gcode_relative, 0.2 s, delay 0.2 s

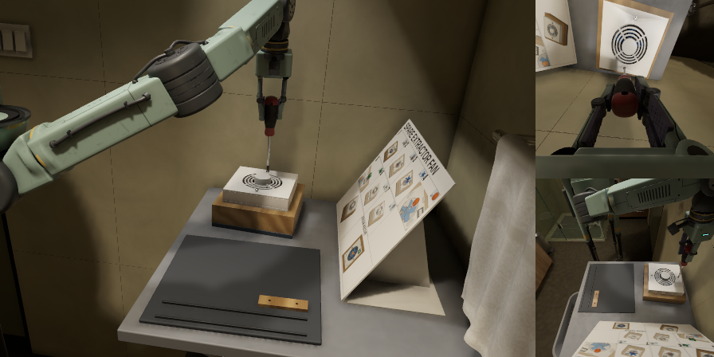R 764 252 267, 4 12 -99, -97 23 -2, 31. Base. Camera 496 -749 522, 24 89 -39, 97 -23 7

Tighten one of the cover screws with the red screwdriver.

G91 G1 X0.0 Y-0.1 Z-0.4 A-1.6 B-2.5 C24.8 S19.7
